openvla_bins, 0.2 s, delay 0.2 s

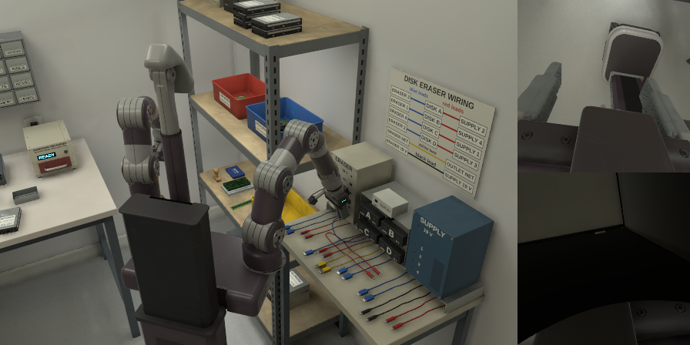R 312 153 1786, 34 71 61, 45 45 -77, 15. L -327 13 1758, 4 86 51, 95 13 -29, 94. Base. Camera 1138, -4 -86 -51

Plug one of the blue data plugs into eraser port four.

128 128 128 128 128 128 0 128 128 128 128 128 128 255 128 128 128
